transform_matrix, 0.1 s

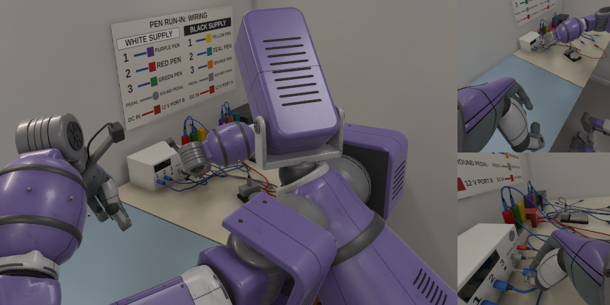R 671 -269 842, 65 0 -76, -1 -100 -1, 2, tips 17 35 124, 16 58 125, 7 45 63, -10 44 56. L 329 232 1052, -39 -19 -90, -82 52 25, 15, tips 17 -26 107, 17 -68 108, 6 -44 74, -10 -40 66. Base. Camera -209 622 1456, 57 -72 -40, -80 -60 -5
right matrix: 0.761 -0.014 0.648 0.671 -0.016 -1.000 -0.004 -0.269 0.648 -0.007 -0.762 0.842; gripper: 0.002; thumb: 0.017 0.035 0.124; index: 0.016 0.058 0.125; middle: 0.007 0.045 0.063; ring: -0.010 0.044 0.056
left matrix: -0.426 -0.816 -0.392 0.329 -0.831 0.524 -0.188 0.232 0.359 0.245 -0.901 1.052; gripper: 0.015; thumb: 0.017 -0.026 0.107; index: 0.017 -0.068 0.108; middle: 0.006 -0.044 0.074; ring: -0.010 -0.040 0.066
base: 0.000 0.000 0.000

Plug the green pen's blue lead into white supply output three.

right matrix: 0.761 -0.013 0.648 0.672 -0.015 -1.000 -0.004 -0.269 0.648 -0.007 -0.761 0.842; gripper: 0.000; thumb: 0.017 0.042 0.122; index: 0.017 0.050 0.123; middle: 0.006 0.045 0.063
left thumb: 0.017 -0.025 0.107
